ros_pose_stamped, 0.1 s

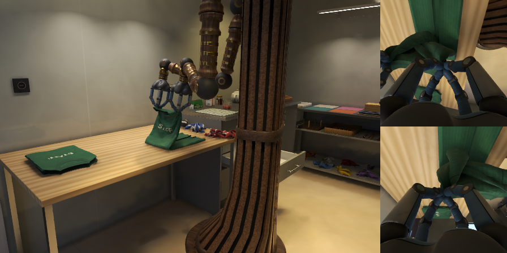R 598 -137 1052, 9 24 -97, -44 88 18, 6, tips 0 -13 174, 14 0 173, 0 12 173, -9 -3 171. L 411 -72 1051, 23 -3 -97, -88 -42 -19, 6, tips 0 14 174, 13 1 173, -2 -11 172, -10 -1 171. Base. Camera -351 1411 1319, 41 -89 -22, -91 -42 0
right_pose: {position: {x: 0.5978, y: -0.1365, z: 1.0517}, orientation: {x: -0.219, y: 0.967, z: 0.109, w: 0.071}}
right_gripper: {position: 0.0060}
right_thumb: {thumb_x: 0.0000, thumb_y: -0.0132, thumb_z: 0.1742}
right_index: {index_x: 0.0138, index_y: 0.0002, index_z: 0.1732}
right_middle: {middle_x: 0.0000, middle_y: 0.0124, middle_z: 0.1730}
right_ring: {ring_x: -0.0087, ring_y: -0.0033, ring_z: 0.1708}
left_pose: {position: {x: 0.4111, y: -0.0721, z: 1.0506}, orientation: {x: -0.838, y: 0.534, z: -0.103, w: 0.050}}
left_gripper: {position: 0.0058}
left_thumb: {thumb_x: 0.0000, thumb_y: 0.0139, thumb_z: 0.1740}
left_index: {index_x: 0.0130, index_y: 0.0006, index_z: 0.1728}
left_middle: {middle_x: -0.0016, middle_y: -0.0115, middle_z: 0.1721}
left_ring: {ring_x: -0.0097, ring_y: -0.0006, ring_z: 0.1713}
base: {forward: 0.0000, left: 0.0000, turn_left: 0.000}

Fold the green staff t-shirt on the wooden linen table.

right_pose: {position: {x: 0.5984, y: -0.1347, z: 1.0519}, orientation: {x: -0.219, y: 0.967, z: 0.108, w: 0.071}}
right_gripper: {position: 0.0000}
right_thumb: {thumb_x: 0.0000, thumb_y: 0.0074, thumb_z: 0.1592}
right_index: {index_x: -0.0168, index_y: 0.0003, index_z: 0.1493}
right_middle: {middle_x: -0.0002, middle_y: -0.0183, middle_z: 0.1492}
right_ring: {ring_x: 0.0181, ring_y: 0.0001, ring_z: 0.1491}
left_pose: {position: {x: 0.4113, y: -0.0707, z: 1.0508}, orientation: {x: -0.838, y: 0.534, z: -0.103, w: 0.050}}
left_gripper: {position: 0.0000}
left_thumb: {thumb_x: 0.0000, thumb_y: -0.0072, thumb_z: 0.1589}
left_index: {index_x: -0.0179, index_y: 0.0004, index_z: 0.1488}
left_middle: {middle_x: 0.0004, middle_y: 0.0183, middle_z: 0.1489}
left_ring: {ring_x: 0.0173, ring_y: -0.0005, ring_z: 0.1499}
base: {forward: -0.0001, left: -0.0011, turn_left: 0.000}
